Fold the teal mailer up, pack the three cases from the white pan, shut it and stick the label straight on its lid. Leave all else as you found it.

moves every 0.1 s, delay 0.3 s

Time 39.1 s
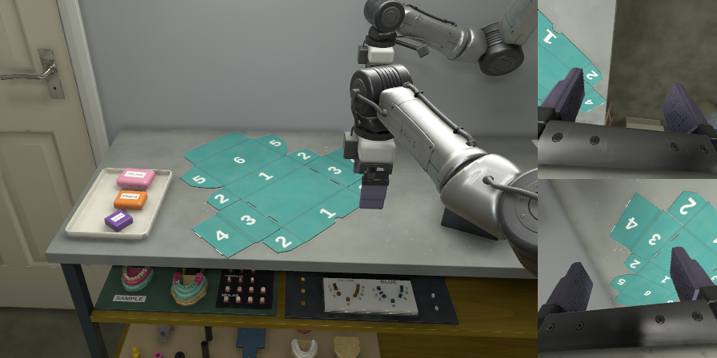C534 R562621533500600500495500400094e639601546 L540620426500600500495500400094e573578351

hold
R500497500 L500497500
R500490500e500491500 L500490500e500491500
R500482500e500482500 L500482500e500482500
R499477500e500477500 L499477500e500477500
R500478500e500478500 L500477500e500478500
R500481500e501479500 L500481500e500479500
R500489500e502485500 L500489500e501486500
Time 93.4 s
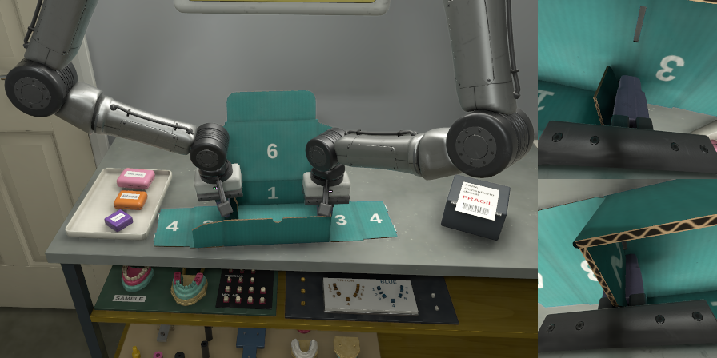C534 R528671468500600501400500495003e582590417 L474666470508599515400508496000e396587463

L505500504500500500500
hold
L498499500
L492492495
L486482490
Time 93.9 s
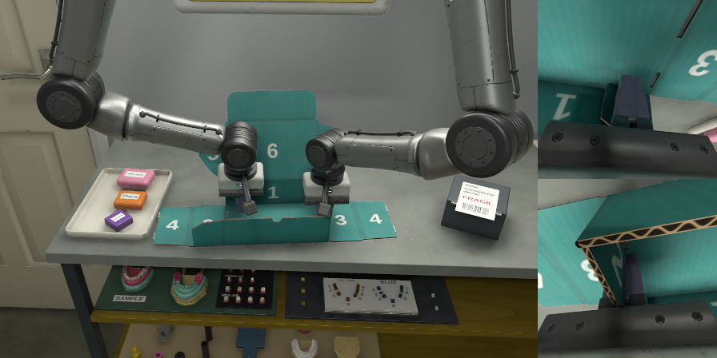C534 R528671468500600501400500495003e582590417 L482666474499598519400500496000e406592463

L481468488498500500500e475487497
L480460486496500500500e472484499
L483468472493500500500e477486492
L488482454490500499500e485490482
L490492445490500499500e489492477
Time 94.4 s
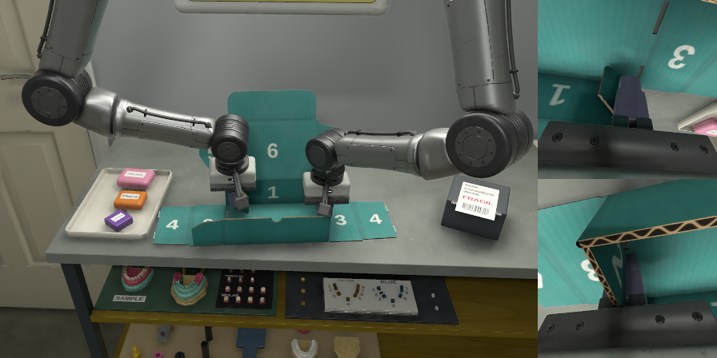C534 R528671468500600500400500495003e582590417 L476656470499599517400500496000e397587462

L488499446491500500500e490491478
L482511454494500500500e489490482
L478525465e490491487
L483539482499500500500e499499495
L493543498e509506502
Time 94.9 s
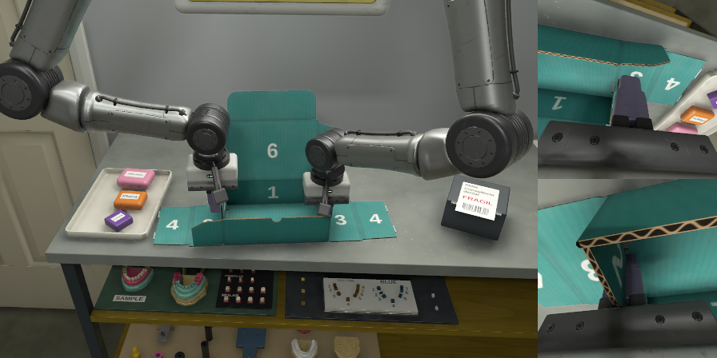C534 R528671468500600501400500495003e582590417 L469650446500600501400500496000e389582452

L496529517e506506510
L494511529e498501516
L499502536e499501519
L509500535e505505519
L521500530
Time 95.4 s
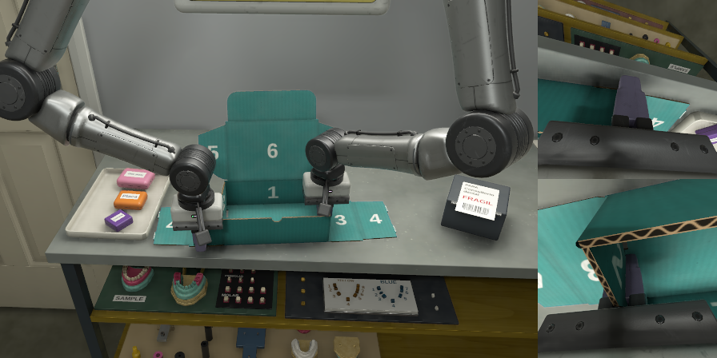C534 R528671468500600501400500495003e582590417 L462666443500600500400500496000e390582454

L528500523
L533499513
L534499504
L531500495
L524500489e520510496
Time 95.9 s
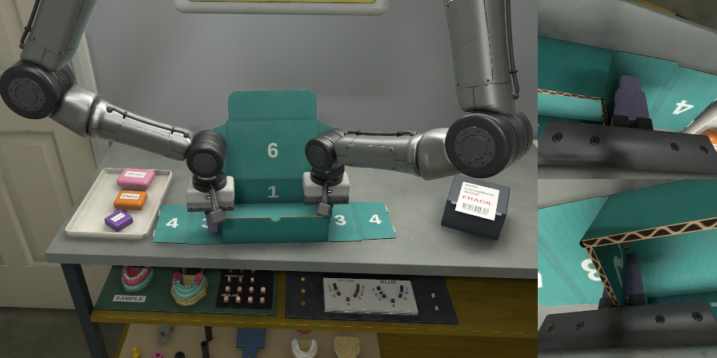C534 R528671468500600501400500496003e582590417 L471666458500600500400500496000e398588460

L513500491
hold
hold
L498499500
L492492504
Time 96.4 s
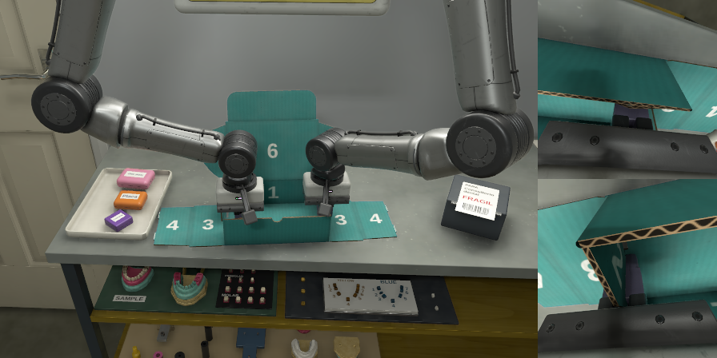C534 R528671468500600501400500495003e582590417 L483666456500600500400500496000e406592459

L485484508
L480472509
L477462507
L468463505e464478505
L460471504500500499500e458471506
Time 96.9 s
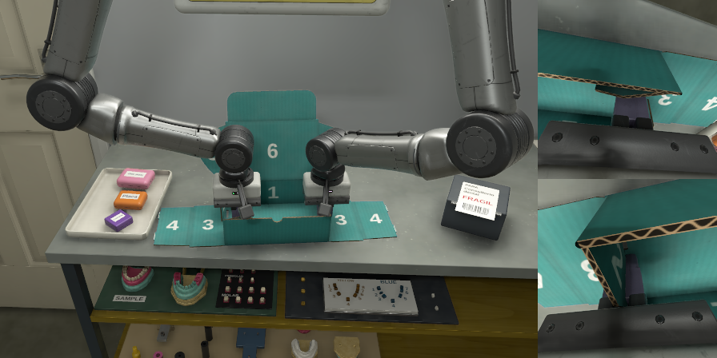C534 R528671468500600500400500495003e582590417 L479662458500600500400500496000e400589460

L453481504501500495500e452461505
L450489504501500491500
R501503500498500503500 L449494505501500488500
R501503500498500506500 L450496504501500486500
R501503500497500509500 L451501503501500485500
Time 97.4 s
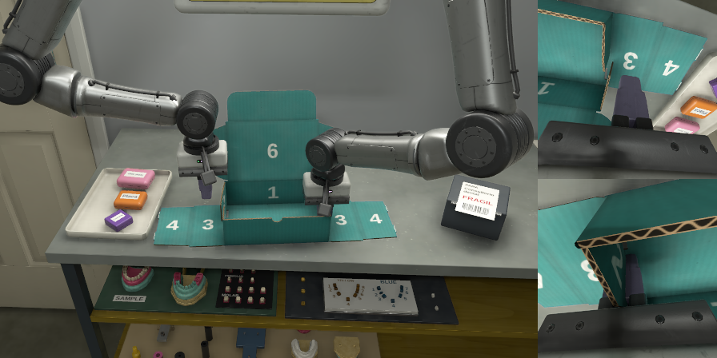C534 R528671468500600501400500495003e582590417 L463647460503600500400503496000e383577462

R501502500497500510500 L454505502501500486500
R501502500497500509500 L464508501501500489500
R501502500498500507500 L475509499500500492500
R501502500498500504500 L487507499
L496503500
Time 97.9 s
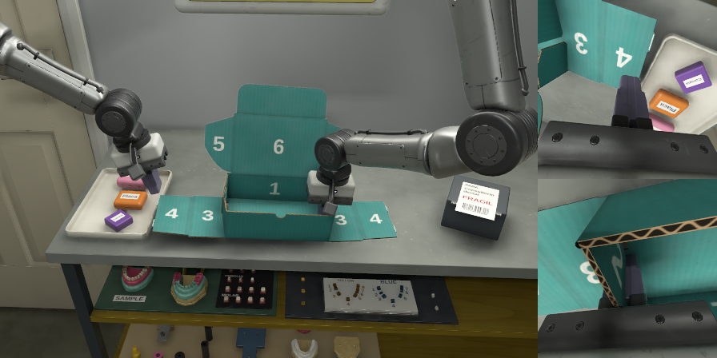C534 R528671468488599500401488495003e587589417 L436646463527596501404527496000e361549463

hold
hold
hold
hold
hold
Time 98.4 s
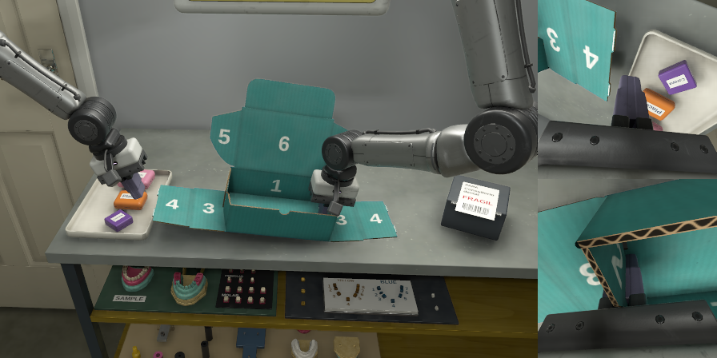C534 R529671468482598500402482495003e589588417 L430649462534594501406534496000e359544463

L501501501
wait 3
L505511500
L510522499
L516528499501499499500e514527500
L516526499501499498500e515526500
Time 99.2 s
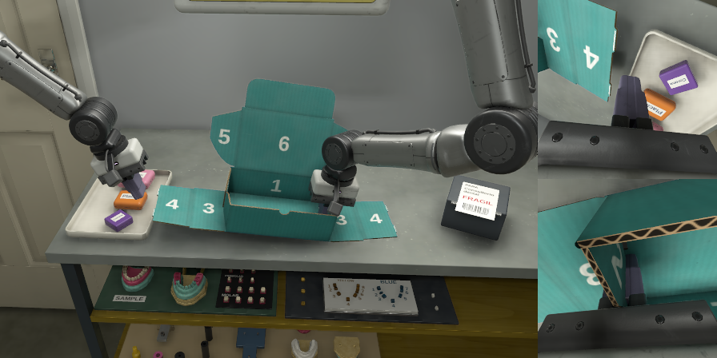C534 R529671468482598500402482495003e589588417 L430649462534594501406534496000e360546463

R500502500498500498500 L514517500500500496500e510518499
R500503499498500494500 L510507501500500494510e505508498
R500503499499501491500 L507502501500500492500
R500503499499500490500 L509499501501500491530
R500503499499500491500 L511493500501500489500
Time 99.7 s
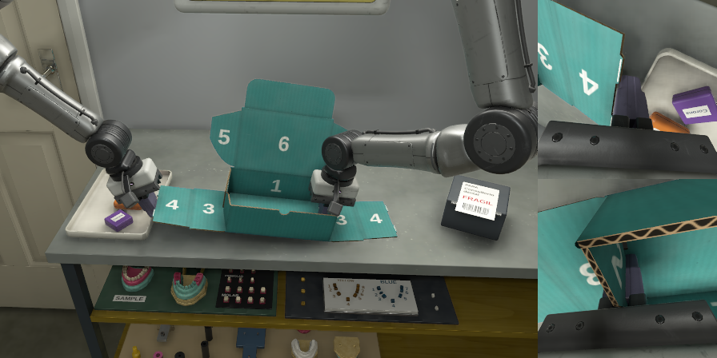C534 R529671468483599500402483494003e589589417 L437661462537593502407537495000e365557462

R500503499499500493500 L512485500501500486540
L516480502501500485540
L521478502501500486540
R500504499498500497500 L525479502501500491536
L525481502500500497537
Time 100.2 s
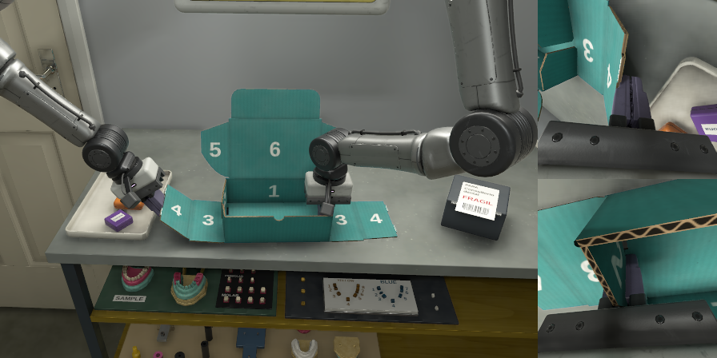C534 R529671468497600500400497495003e583590416 L442658462554584503416554496005e365556460

L528484502500500499500
L529489503
L530494502
L530497502
L530499502e514520506
